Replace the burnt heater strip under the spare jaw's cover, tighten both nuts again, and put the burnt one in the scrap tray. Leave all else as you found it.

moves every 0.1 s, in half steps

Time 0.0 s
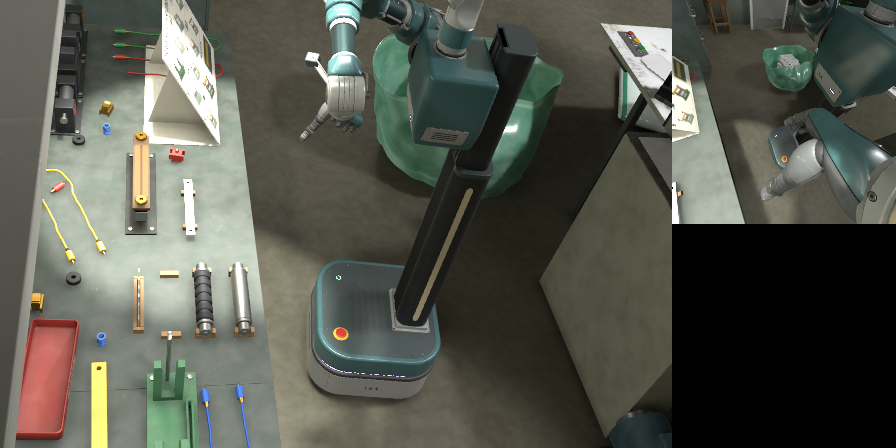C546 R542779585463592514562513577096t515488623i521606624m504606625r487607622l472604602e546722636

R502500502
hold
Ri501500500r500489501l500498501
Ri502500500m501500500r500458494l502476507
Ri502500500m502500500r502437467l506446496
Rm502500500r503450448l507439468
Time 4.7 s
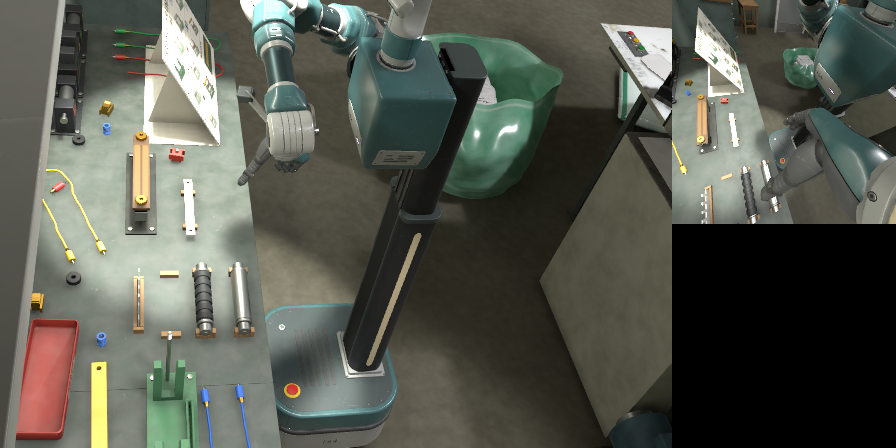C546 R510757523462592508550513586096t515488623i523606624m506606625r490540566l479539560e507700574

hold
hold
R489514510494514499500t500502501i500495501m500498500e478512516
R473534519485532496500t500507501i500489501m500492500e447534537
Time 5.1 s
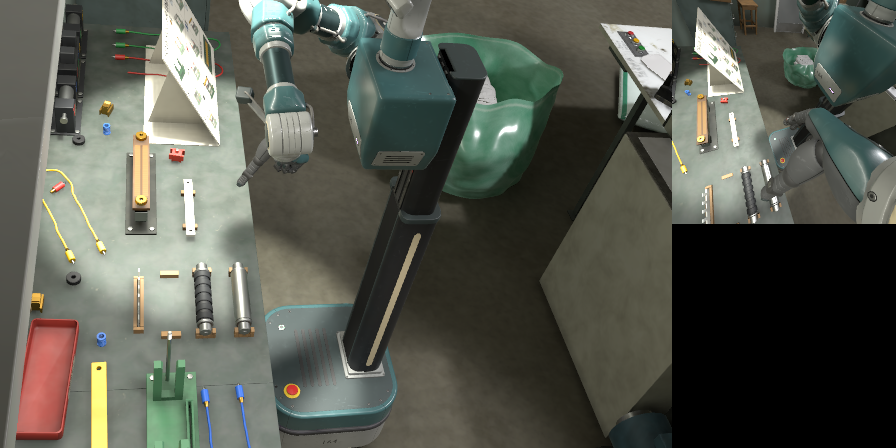C546 R510758523462592508552514584096t515488623i523604625m506606625r490540566l479539560e505701574

R452554530479550495500t500511501i501486501m500488500e419558562
R441566538475562494500t500513501i501488500m500488500e412566581
R438572542472570492500t500512500i500489500m500488500e412578597
R438576544472574492500t500512500i500489500m500488500e424578607
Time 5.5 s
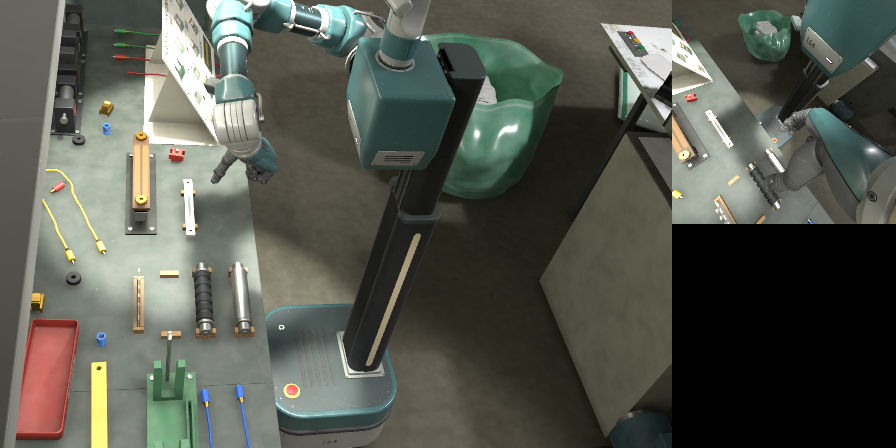C546 R498771530469595507582523553072t515503625i524587626m506591625r490540566l479539560e489713589

R436578545474576492500t500512500i500488500m500488500e439574611
R436578543476578492500t500512500i500490500m500488500e455562611
R436578541478578491500t500510500i500495500m500493500e467558611
R436578541480578489500t500502500i500497500m500495500e479552607
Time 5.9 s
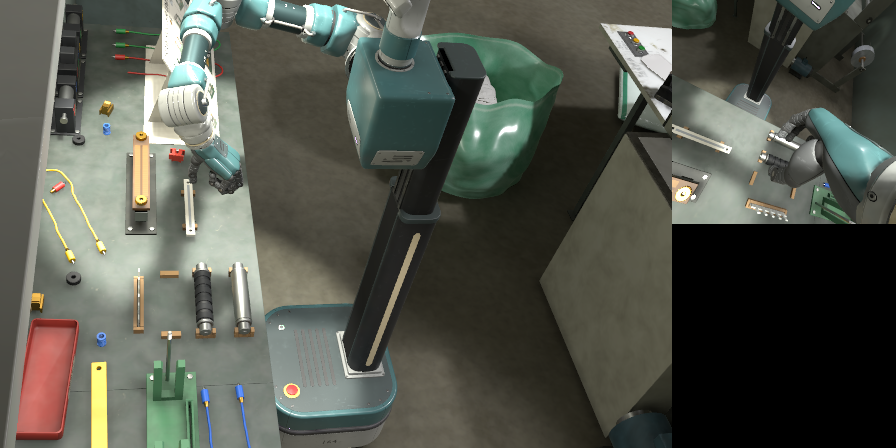C546 R485787538479598505598521498044t515517625i524575626m506577625r490540566l479539560e478727612

R434574541482578491500t500502500m500497500e488550603
R434570541484580490500t500504499i500496499m500497499l500500499
R433566539485582492500t501519496i499490498m500491497r500500498l500500498
R433562539487584492500t500502500i500499500m500499500r500500499l500500499
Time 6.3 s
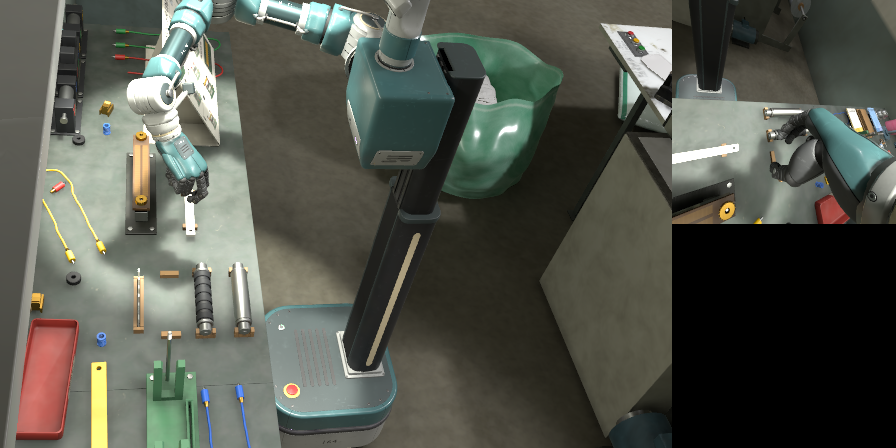C546 R471802547488599503582511444032t515524623i524570625m506572624r490540566l479539559e477736632

R434554541489588492500i500504501r500500501l500500501
R434546541491590491500r500500501l500500501
R437538538493586493500
R445532533495578495500t500498500
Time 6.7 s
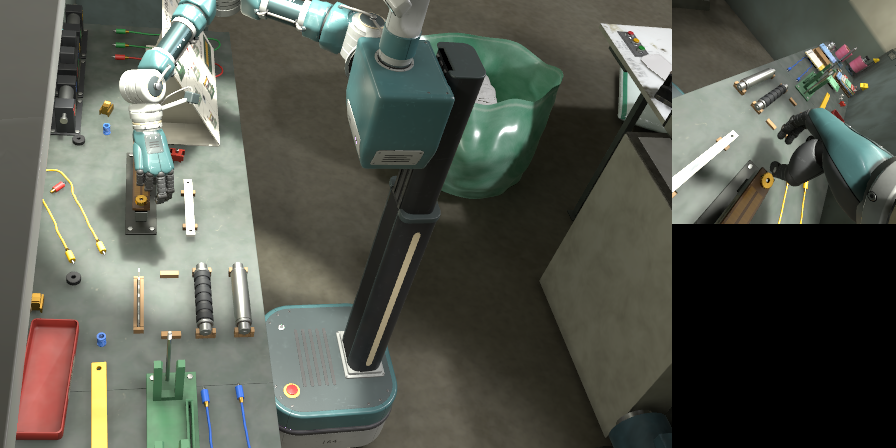C546 R457812555496600501534502406037t515521624i524573626m506573625r490540566l479539560e480741647

R455522523497562494500t500499500
R468514517497544496500
R483508509500524498500
R496502503500510500500
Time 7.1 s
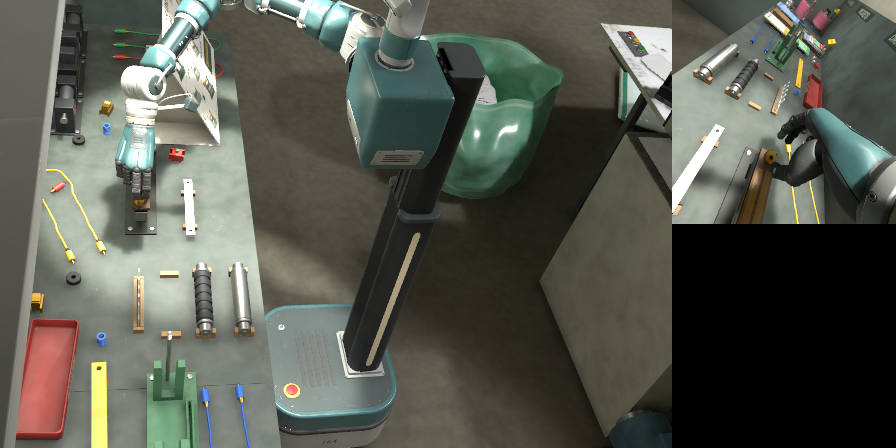C546 R450816559500600500501500400038t515520624i524573626m506573625r490540566l479539560e482740652

hold
hold
hold
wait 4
R506500497
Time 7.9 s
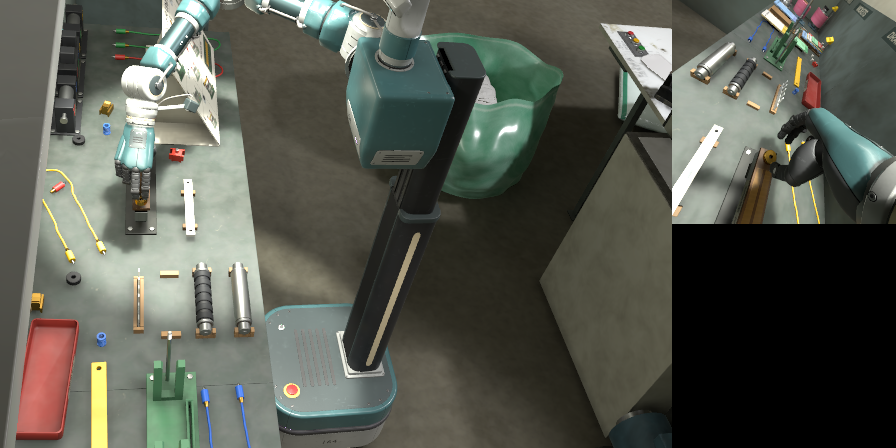C546 R450816559500600500500500400038t515520624i524573626m506573625r490540566l479539560e482739652

hold
hold
hold
R502514500t500501500i500499500
R500530500
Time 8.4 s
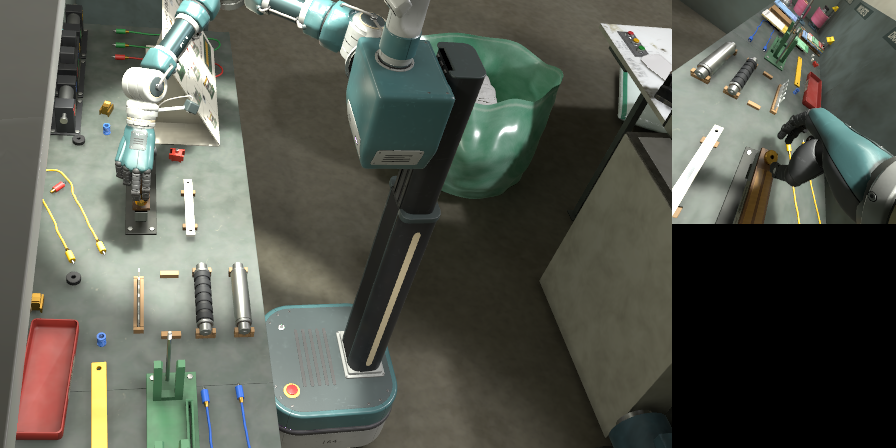C546 R450816559500600500500500400038t515521624i524573626m506573625r490540566l479539560e482740652

R498538502
R498534500
R500530500
R504526499
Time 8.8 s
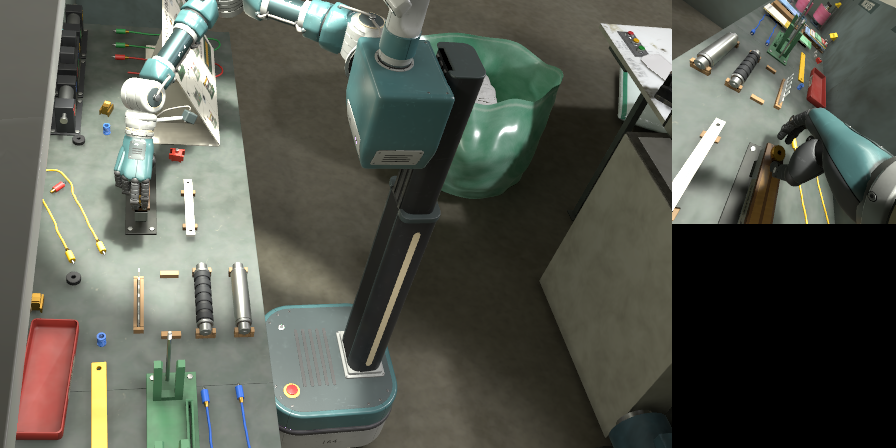C546 R449824560500600500500500400036t515521624i524573626m506573625r490540566l479539560e481744651

R504516499
hold
hold
R502498498
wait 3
Rt500505500i500494500m500495500
hold
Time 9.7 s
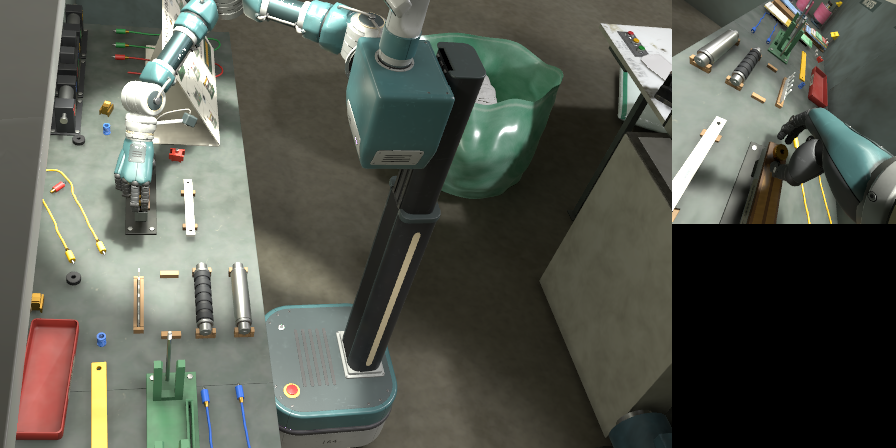C546 R449826560500600500500500400036t515521624i524572626m506573625r490540566l479539560e481745650

R500498500i500494500m500495500
Rt500504500i500494500m500495500
Rt500504500i500494500m500495500
R504500497t500504500i500494500m500495500
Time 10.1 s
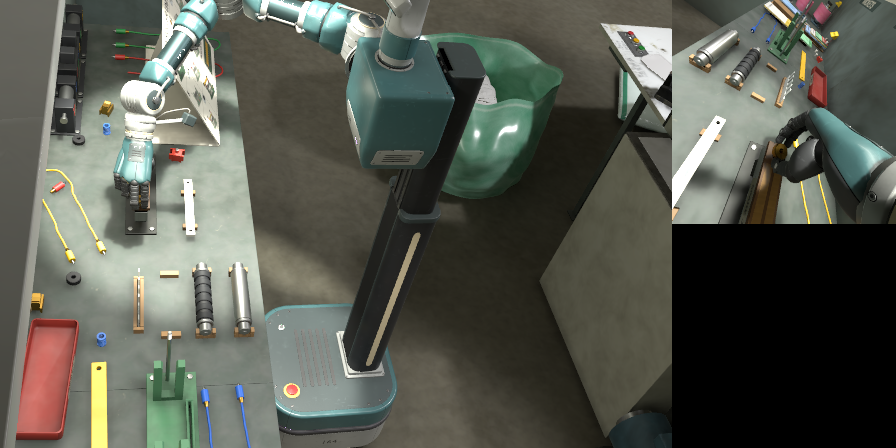C546 R449826560500600500500500400022t515528624i524564626m506565625r490540566l479539560e481745650

Rt499500500i500498499m501500500
Rt500507498i499496498m500498498r500500499l500500499
Rt501515496i499493498m500495498r500500497l501500497
Rt502519494i499491497m499492497
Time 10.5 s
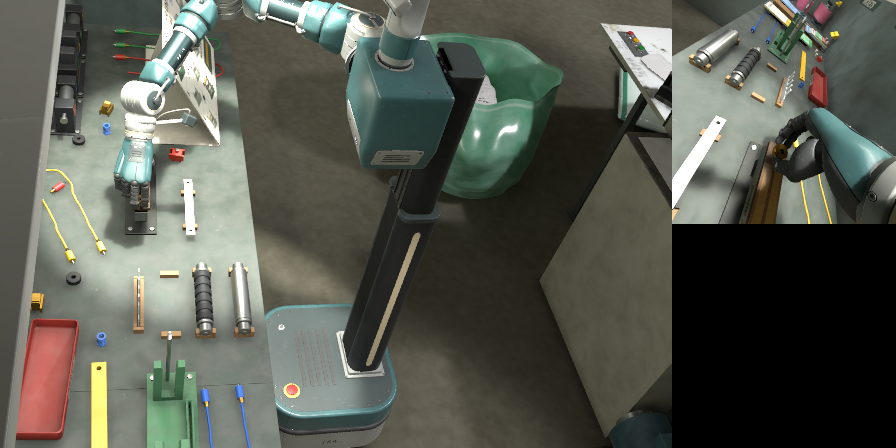C546 R449826560500600500500500400019t515529624i524562626m506564625r490540564l479539558e481745650

R504498499502484500500i499490497r500500497l501501497
R504500497502456500500i498489497m500491497r500500497l501500497
R502500498500426500500r500500497l500500498
R502498498500402500500i498490497r500500497l500500498
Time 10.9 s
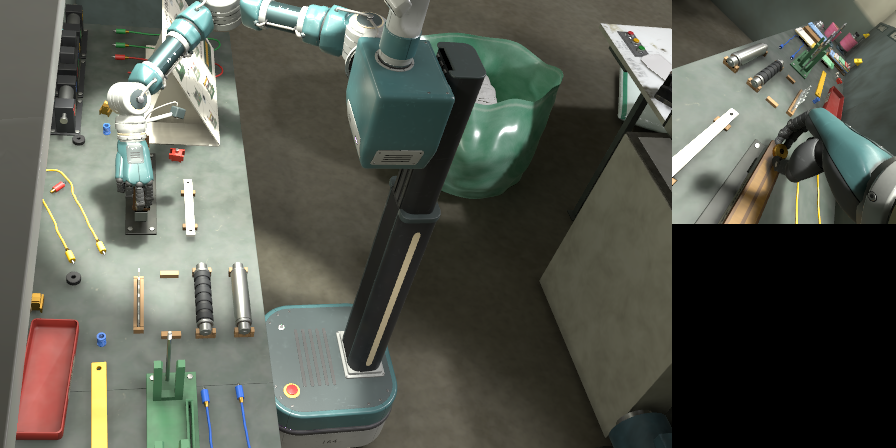C546 R449826560500600500535500406018t516530624i524561626m506563625r490540561l479539555e480751647

R502498500500386498500
R502498498500380498500t501516495i498491497m500493497r500501497l500501498
R502498498500380498500t501518495i498490497m500492497l500501498
R502498498502380500500
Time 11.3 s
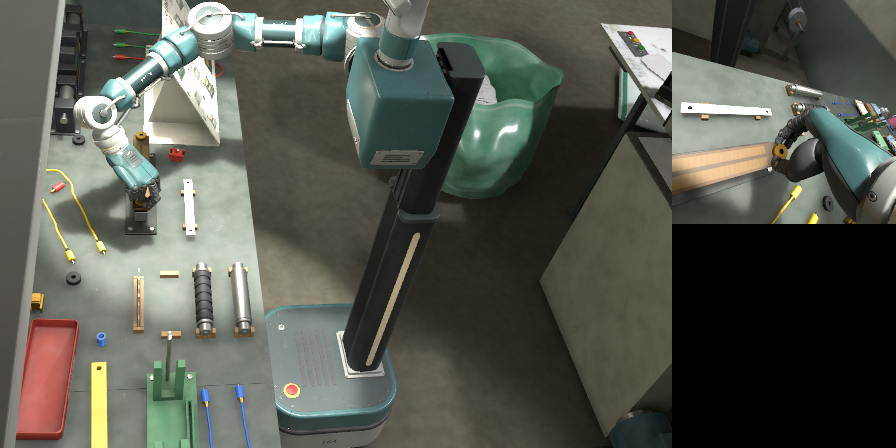C546 R449826560500600499593499462018t516529624i524561626m506563625r491541558l479540552e477756626

R502498498502380500500r499501498l500501499
R502496498502380500500t500518494l500501499
R502496498502380500500
R502496498502380500500r500502499
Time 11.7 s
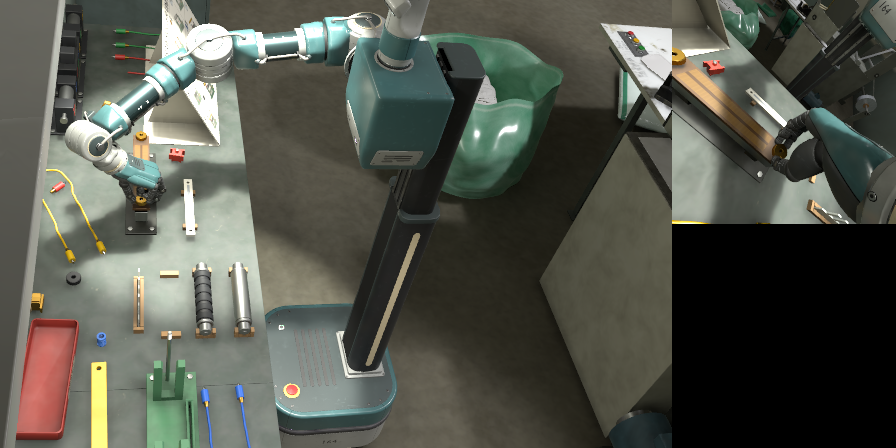C546 R449826560501600500590499543018t517530624i525562626m506563625r490542556l478542551e479756604

R502496498500380500500
R502496498500380502500
R502496500500380502500
R502496500500380502500
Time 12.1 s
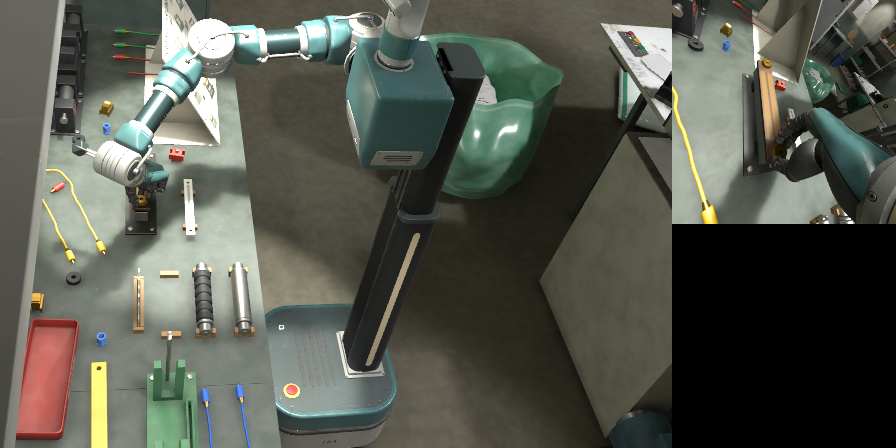C546 R449826560500600500529500596018t517530624i525562626m506563625r490543556l478542551e479750600

R502496500500378500500
R502496500500378500500e490460538
R502496500500380500500
R502498500500380500500e492468564
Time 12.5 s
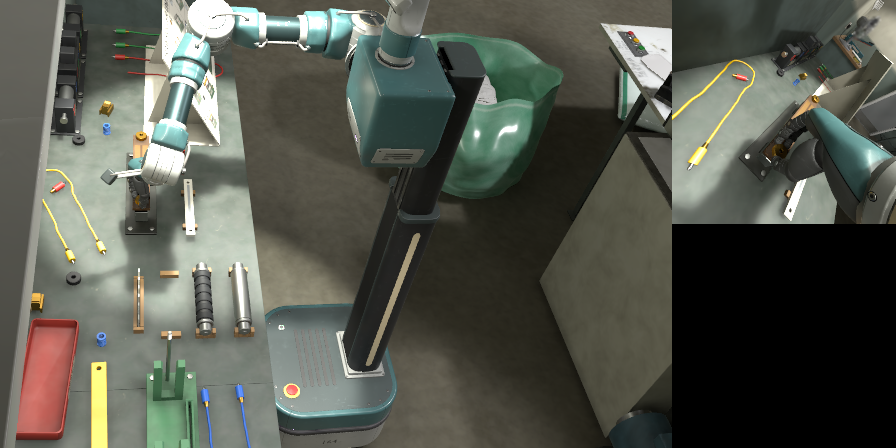C546 R449826560501600500458500591018t517530624i525562626m506563625r490543556l478542551e477742608

R502498500500378500500e493488582
R502498500498378500500e496498600
R500496500498380500500
R500496500498380500500t498518494
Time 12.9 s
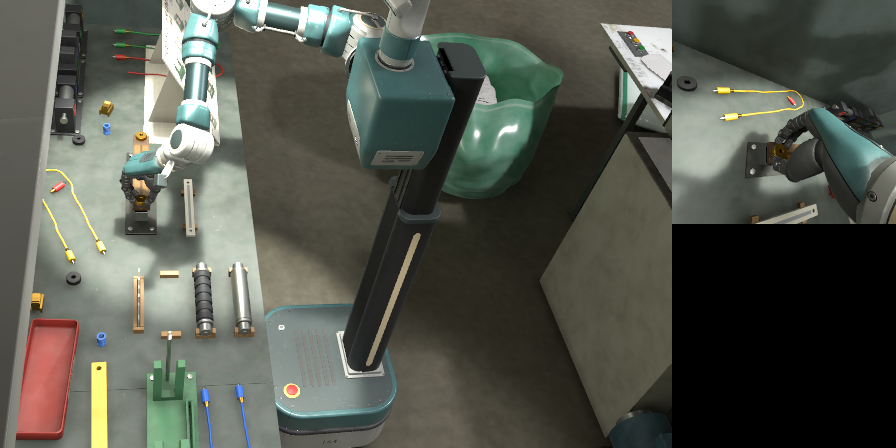C546 R449826559500600501402500520018t517529624i524561626m506563625r490543556l478542551e476739625

R502498500500378500500
R502498502500378498500
R502498502498384498500
R502500502498390498500e516452536
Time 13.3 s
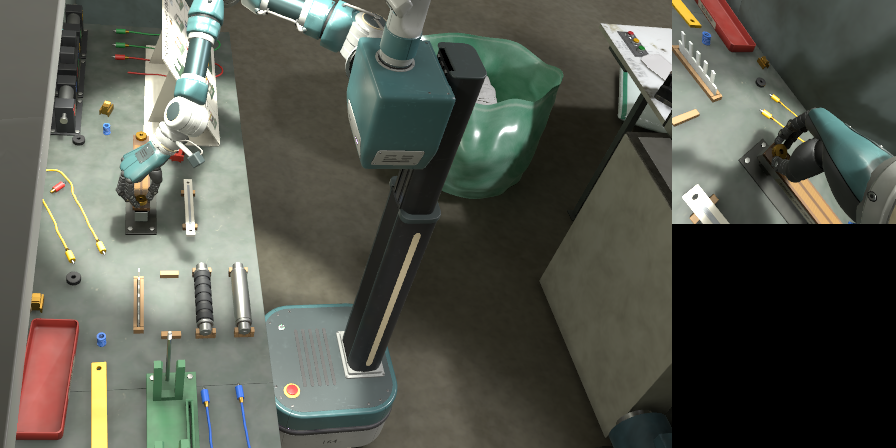C546 R449826559500600501418501442018t516529624i525561626m506563625r490543556l478542551e479733641

R502500502498404498500
R500498502498440500500
hold
hold
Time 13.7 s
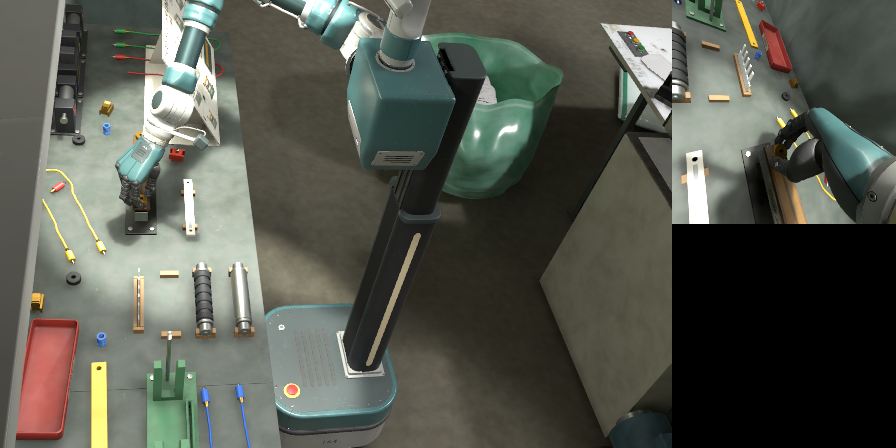C546 R449826559500600501444500417018t515529624i525561626m506563625r490543556l478542551e480724640

Rt500517495m500494498
R500496502t500508498i499495499m500497499
Rt499500500i500501500m499500500e501500506
Rt500499500m500501500
R502496500500504500500t499499500i500501500m500502500e500510510
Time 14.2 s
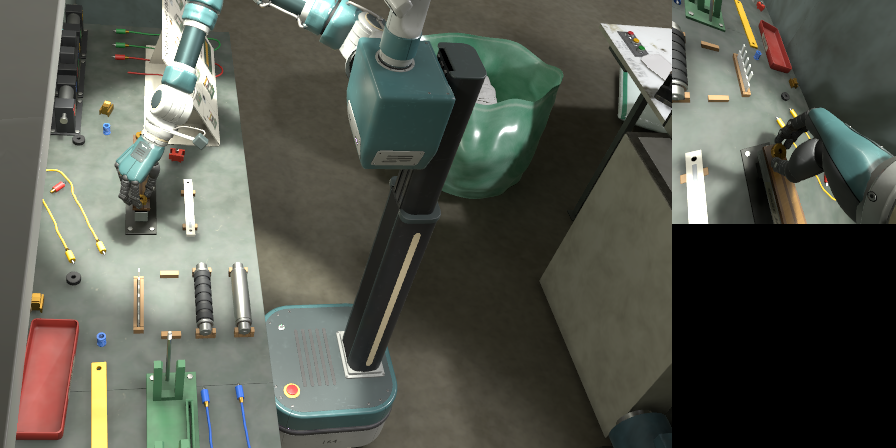C546 R449825560500600501444500417020t516528625i525563626m506563625r490543556l478542551e480725641

R504496497500528500500t499498500i500501500m500503500e500548536
R506498499500556500500t500497500i500503500m500504500e499576543
R504498501500586502500t500494500i499509499m500506500r500499502l501498502
R502496498500608502500t500496500i499507499r500498506l500498505
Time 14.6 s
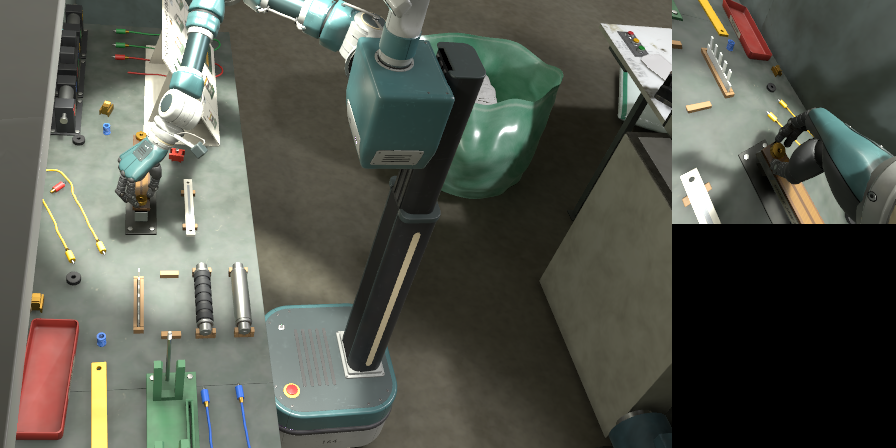C546 R449825560501600501419501442029t515524625i525567626m506568625r490543556l478541551e480736646

R501496494501618504500t500499500r500498504l500499504
R501498496501620504500t500501500r500497504l500499503
R502500498500620502500r500498504l500500502e485530403
R504500499500620502500i500499500e490520398
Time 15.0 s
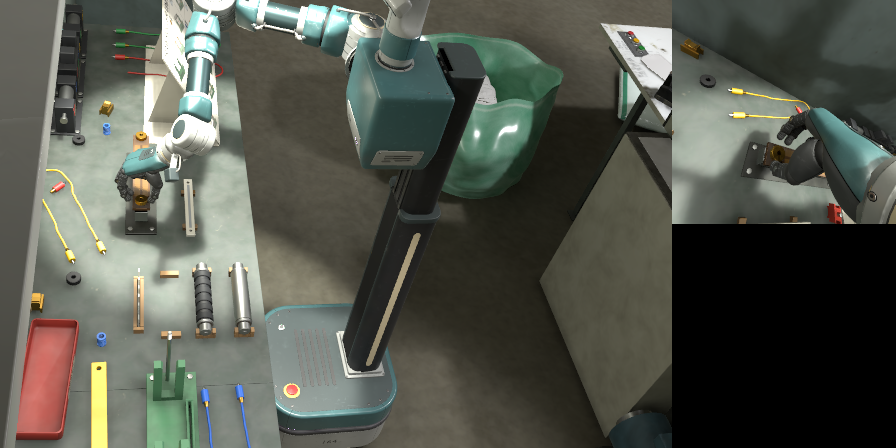C546 R448825560500600500402500521034t515523625i524571625m506571625r490539562l478539556e477744631

R504500499502618502500l501500502
R504498497502618502500r500500502
R504500497502620500500r500501501l500500502
R504500499502620500500r500501501l500500502e510522423
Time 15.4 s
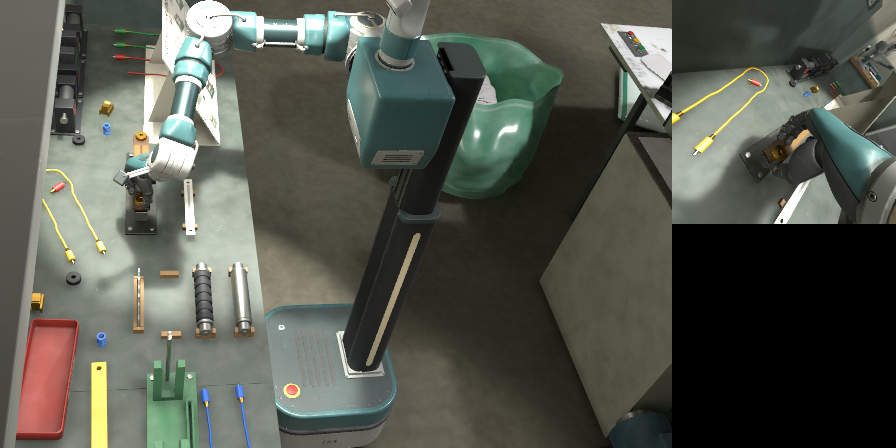C546 R448825560500600500450500586033t515523625i524570625m506571625r490539565l479539558e477751614

R504502499502618502500r500501501e510506425
R502498498501618504500e510500434
R502498498500618502500
R500496500500618502500
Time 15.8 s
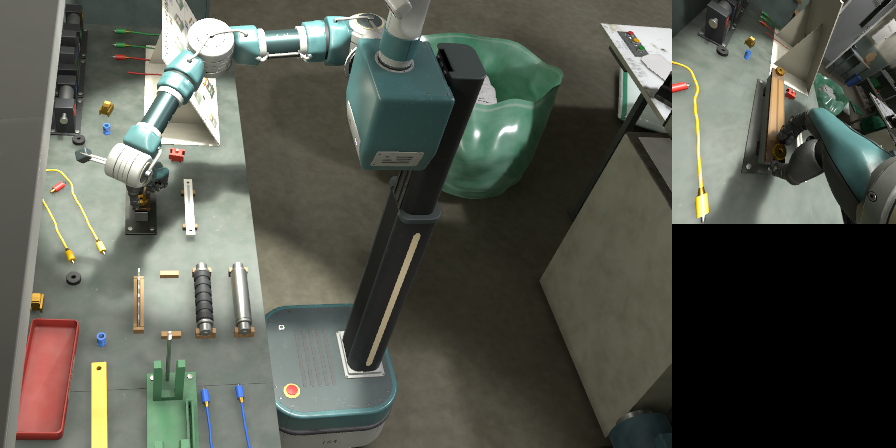C546 R448825559500600500530500595033t515523625i524570625m506571625r490540566l479539560e479752602

R502502502500618502500
R502500502500618502500
R502500502500618502500
R502502502500618502500
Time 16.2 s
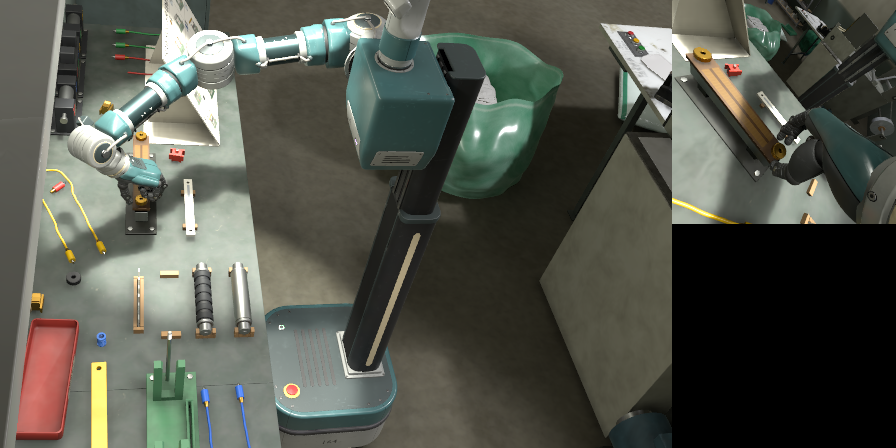C546 R448825559500600501586500551033t515523625i524570625m506571625r490540566l479539560e479759603

R504502501500618502500
R504500501499618504500
R504500501499618504500e497506622
R504500499498618502500
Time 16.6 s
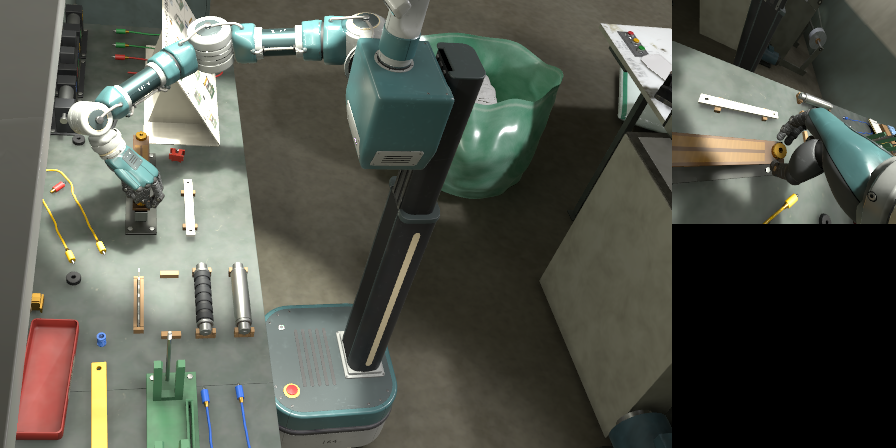C546 R448825560500600501592501461033t515523625i524570625m506571625r490540566l479539560e478761624

R504500499500618502500
R504502497500618502500
R504502497499614504500
R506502497499606504500e517448580
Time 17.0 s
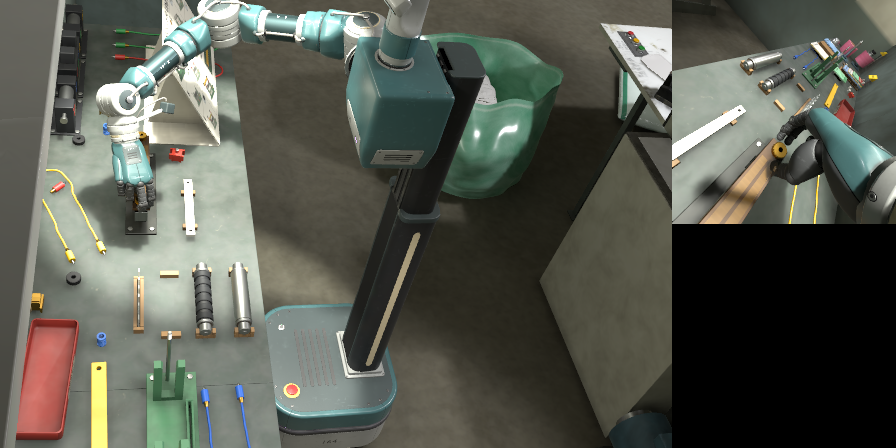C546 R448826560501600502534501406033t515523625i524570625m506571625r490540566l479539560e481760646

R506500497498574502500e505436542
R506498497498536502500
hold
hold
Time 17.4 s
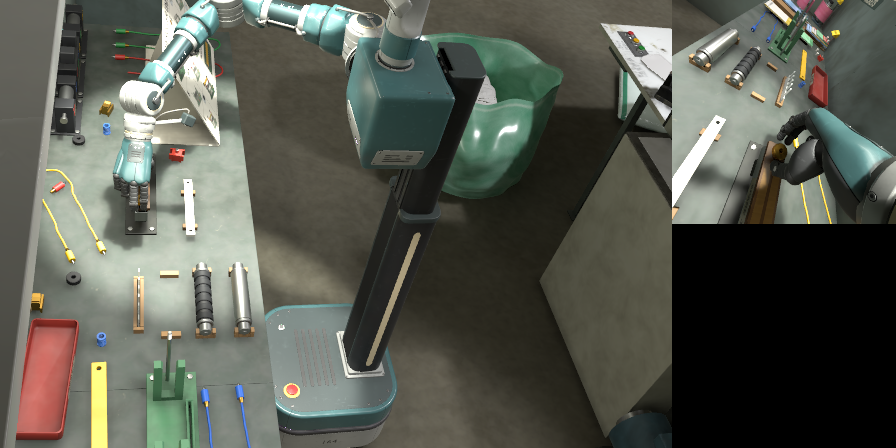C546 R448826560500600501500501400033t515523625i524570625m506571625r490540566l479539560e482751652

Rt500502500i500499500m500499500
Rt500506500i500495500m500495500
R504500499
Rt499505500i500495500m500495500
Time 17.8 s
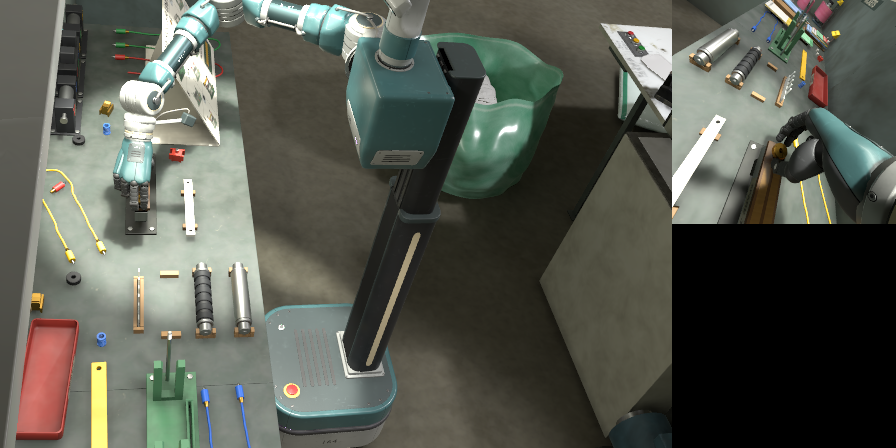C546 R449826560500600501501501400025t516527625i524567625m506567625r490540566l479539560e482751652

R502500500t499505500i500495500m500495500
Rt499500500i500495500m500495500
Rt500502499i499499499m500499499
Rt501510497i499496498m500496498r500500498l500500499
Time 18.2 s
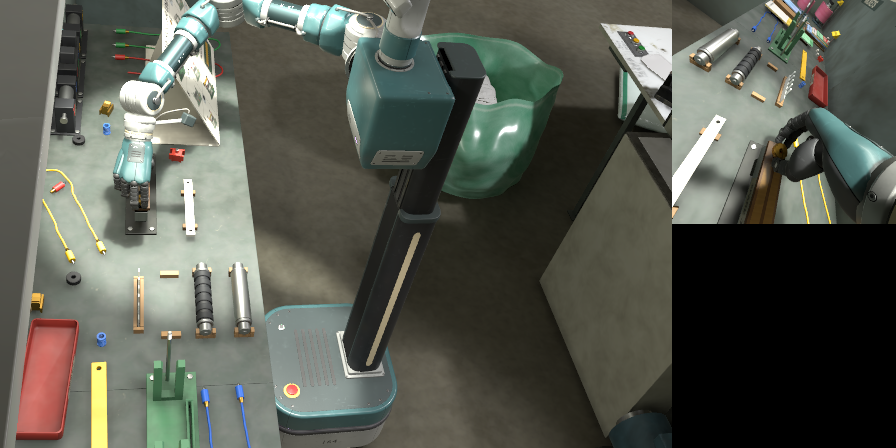C546 R449826560500600501501501400021t515528625i524564625m506564625r490540566l479539560e482751652

Rt502518495i499494498m500494497r500500497l501500497
Rt502519494i499491498m500492497
R502498498500498500500r500500497l501501497
R504498497500480500500t501517494i498490497m499491496r500500497
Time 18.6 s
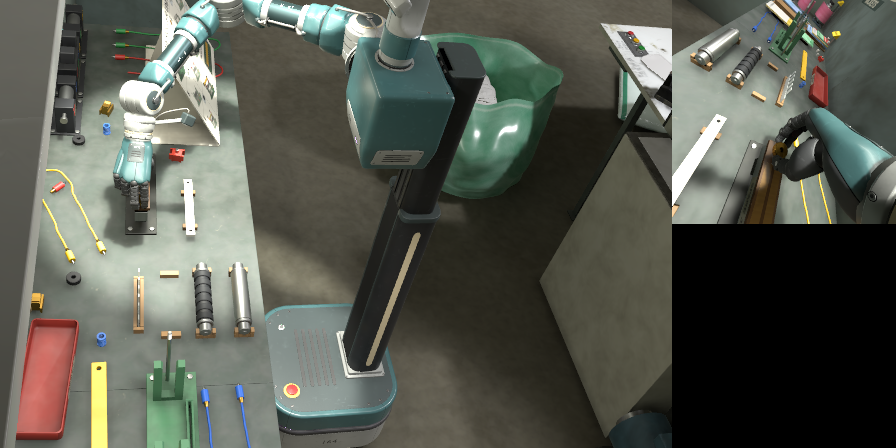C546 R448826560500600501501501400018t516531624i524564625m507564625r490540563l479539557e482751652

R504498497500452500500r500500497l500500498
R502500498500420500500t500517495r500500497l500500498
R502498498500398500500t500514496i499492498m500493498l500500498
R502498498500384500500t499512497i499493498m500494498r500501497l500501498
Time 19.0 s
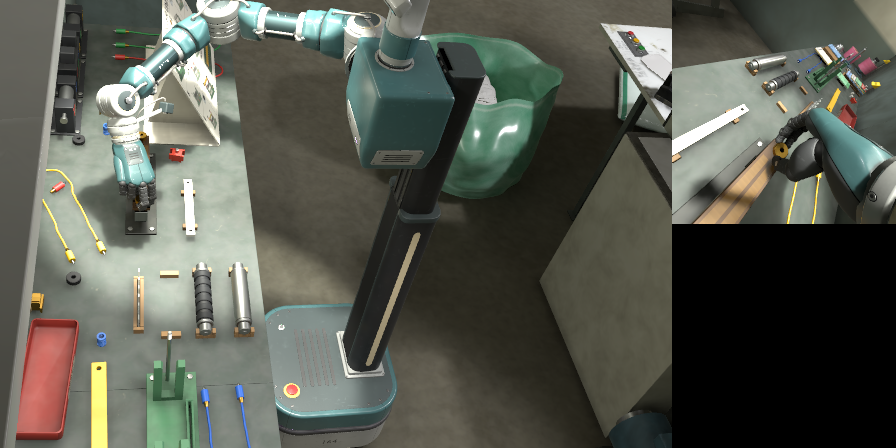C546 R448826560499600500556501417018t516530624i524563625m506564625r490540559l479540554e480758643

R502498498500380500500t500514496i498492498m500493498l500501498
R502498500502380500500t500516495i498491497m500492497l500501498
R502498500502380500500t500518494r499501499
R502496500502380500500m500492497r499501499l500501499
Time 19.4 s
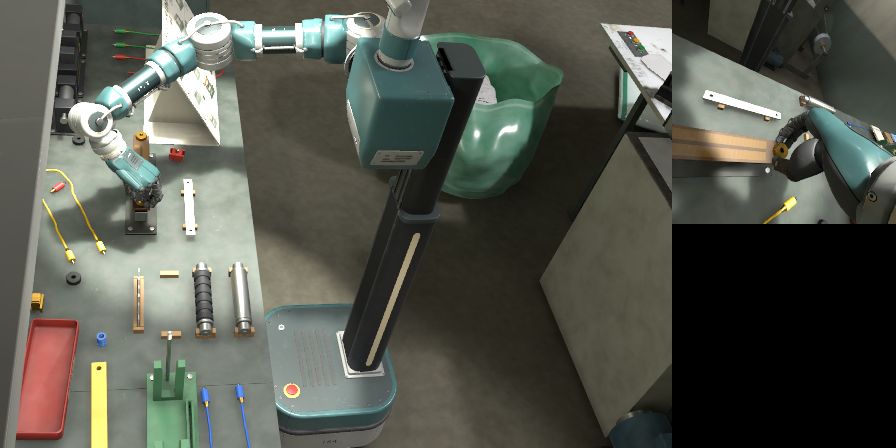C546 R448826560499600499599501486018t516530624i524563625m506564625r490541557l478541552e477759619

R502496500502380500500
R502496500502380500500r500501499
R502496500502380502500
R502496500502380502500
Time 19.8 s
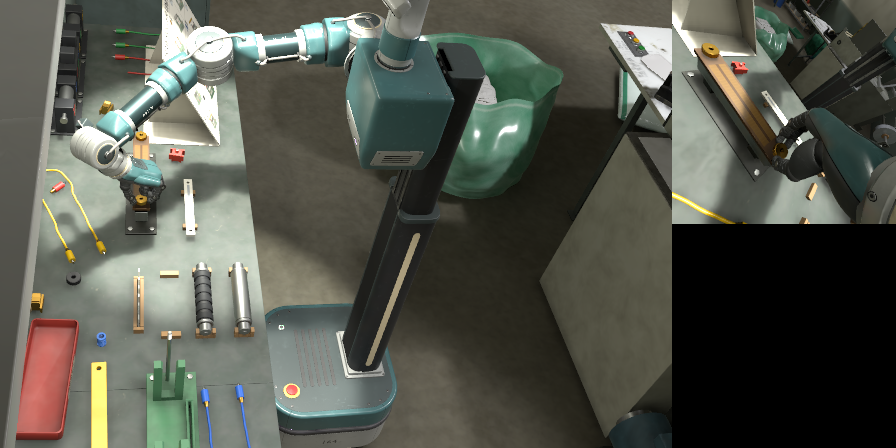C546 R448826560500600498577501564018t516530624i524563625m506564625r490542556l478542551e479756603

R502496500502380502500
R502496500502380502500
R502496502502378502500
R500496502500378502500
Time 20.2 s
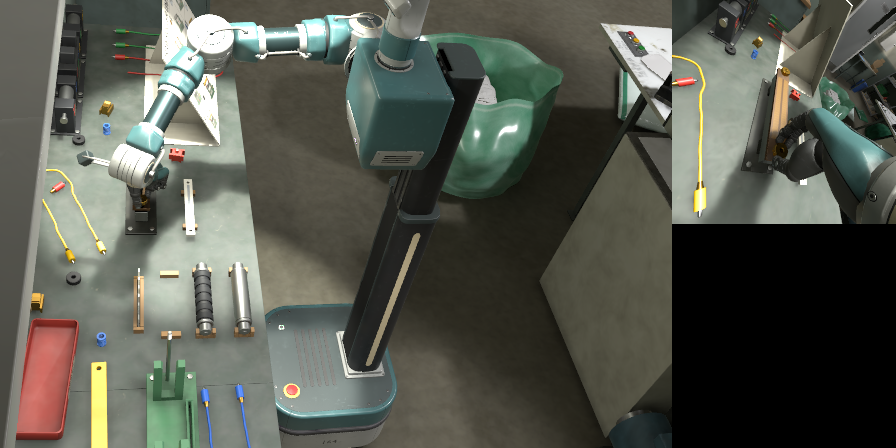C546 R449826559500600499503501600018t516530624i524563625m506564625r490542556l478542551e478749603

R500496502500380502500
R500496502500382500500e493444548
R500496502502382500500e494462562
R500496502502382500500e495478580
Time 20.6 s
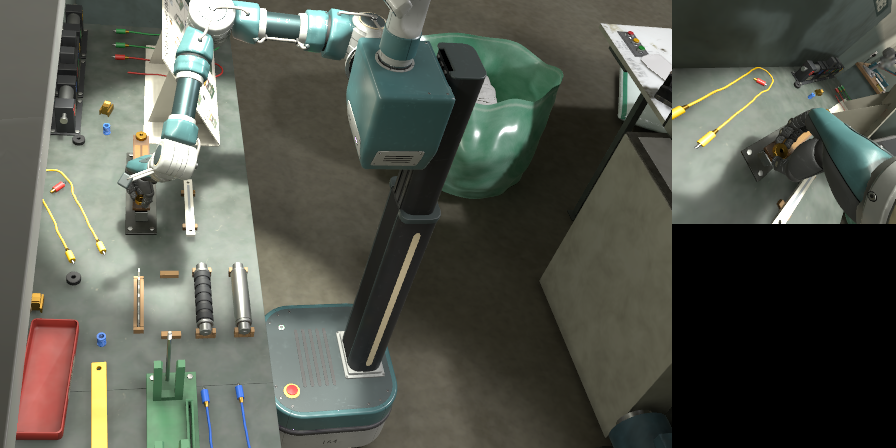C546 R449826559501600500436501577018t515530624i524563625m506564625r490542556l478542551e477740613

R500496502500380502500
R498496502498380502500t499518494r500501500
R498496502498380500500
R498496502500382500500
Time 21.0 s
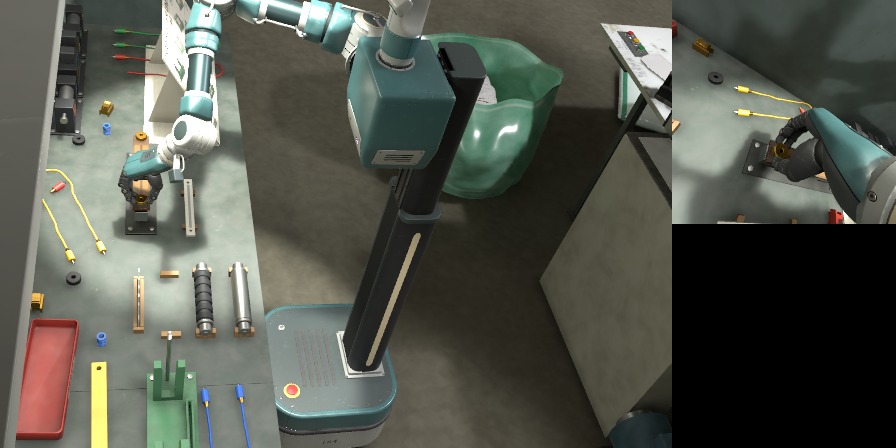C546 R449826560500600500400500493018t515530624i524563625m506563625r490543556l478542551e477735630

R500498502500382500500e518486590
R500498502500386500500
R500500502498392498500
R500498500498414498500
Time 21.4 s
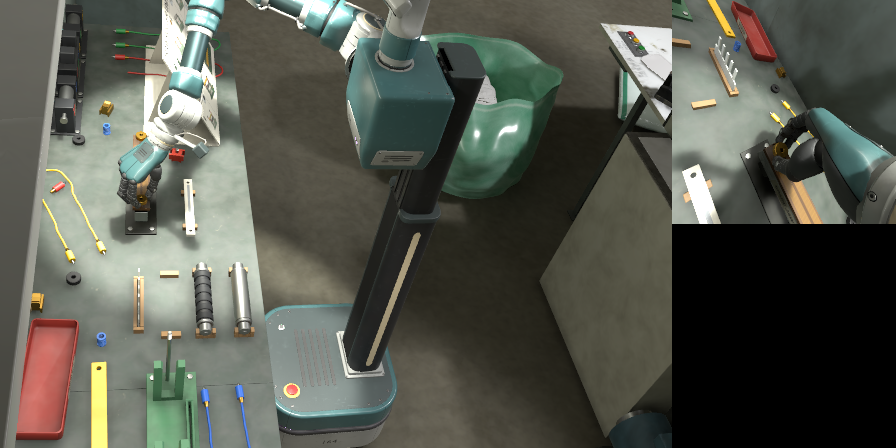C546 R449826560500600500433500425018t515531624i524563625m506564625r490543556l478542551e480730643

R498498500498452500500
R498498500
hold
hold
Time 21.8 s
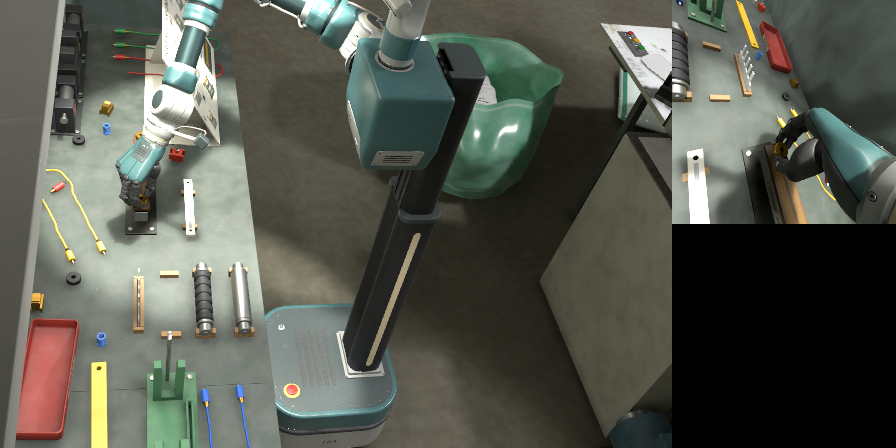C546 R449826560500600500444500417018t515531624i524563625m506564625r490543556l478542551e481725641

R498496500t500510497i499494498m500495498e498504502
Rt500502500i500499500m500499500e499506506
R498496500t500499500i500501500m500501500
R500496500500506500500t500499500i500502500m500502500
